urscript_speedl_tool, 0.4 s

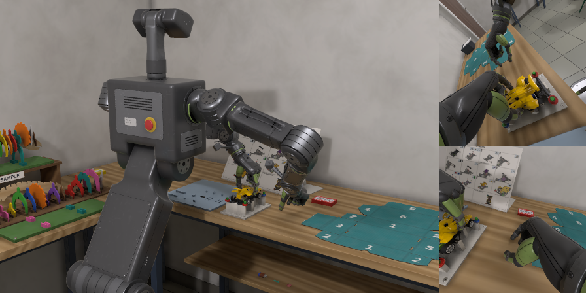R 232 617 1696, -28 86 44, 67 -15 73, 17, tips 15 24 124, 15 70 125, 7 44 74, -10 40 66, -21 39 60. L 101 598 1798, -4 100 -2, -81 -2 58, 31, tips 15 -16 124, 15 -78 125, 6 -45 63, -10 -42 56, -22 -41 51. Base. Camera 664, 0 23 97, 100 0 0

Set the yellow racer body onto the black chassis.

speedl(in_tool([0.000, 0.000, 0.000, 0.00, 0.00, 0.00]), a=5) # right
rq_move(209) # right
set_thumb([0.000, 0.000, 0.000]) # right
set_index([0.000, 0.000, 0.000]) # right
set_middle([0.000, 0.000, 0.000]) # right
set_ring([0.000, 0.000, 0.000]) # right
set_little([0.000, 0.000, 0.000]) # right
speedl(in_tool([-0.001, 0.000, 0.018, 0.00, 0.00, 0.00]), a=5) # left
rq_move(214) # left
set_thumb([0.000, 0.000, 0.000]) # left
set_index([0.000, 0.000, 0.000]) # left
set_middle([0.000, 0.000, 0.000]) # left
set_ring([0.000, 0.000, 0.000]) # left
set_little([0.000, 0.000, 0.000]) # left
set_base([0.000, 0.000, 0.000])
